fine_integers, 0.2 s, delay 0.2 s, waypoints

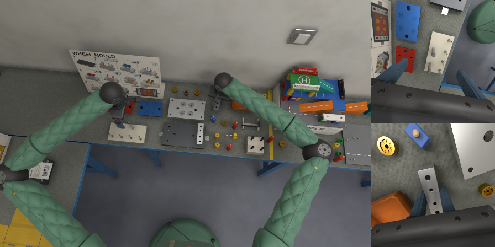R 861 -183 35, 0 0 -100, 27 96 0, 28. L 716 270 201, 0 0 -100, -99 10 0, 110. Base. Camera 280 -7 1248, 35 0 -94, 0 -100 0
86056,-18261,3470,4301,31083,-40,2771,71608,27029,20099,21029,-23303,-34,11000,0,0,0

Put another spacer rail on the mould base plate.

86080,-18263,5927,4309,31074,-33,0,71611,26961,20114,21019,-23310,12,11000,-7,9,2
